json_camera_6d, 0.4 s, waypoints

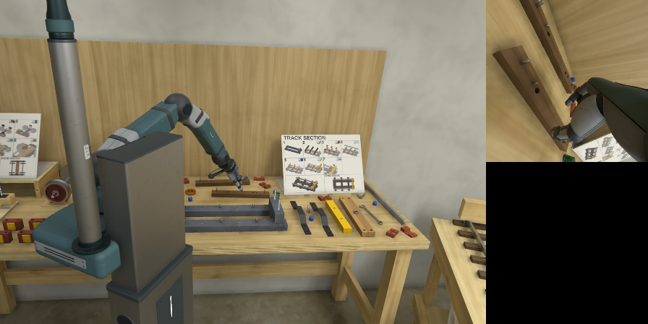R -12 112 1671, 48 82 32, 0 -37 93, 34, tips 15 13 124, 15 80 125, 6 44 74. Base. Camera 781, 4 -93 -37
{"arm": {"position": [-0.012, 0.112, 1.671], "rotation": [-0.878, 0.448, 0.172, -0.004, -0.366, 0.931], "gripper": 0.034, "thumb": [0.015, 0.013, 0.124], "index": [0.015, 0.080, 0.125], "middle": [0.006, 0.044, 0.074]}, "base": [0.000, 0.000, 0.000]}

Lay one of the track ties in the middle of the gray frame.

{"arm": {"position": [-0.017, 0.149, 1.688], "rotation": [-0.875, 0.454, 0.170, -0.012, -0.371, 0.929], "gripper": 0.033, "thumb": [0.015, 0.013, 0.124], "index": [0.015, 0.080, 0.125], "middle": [0.006, 0.044, 0.074]}, "base": [0.000, 0.000, 0.000]}
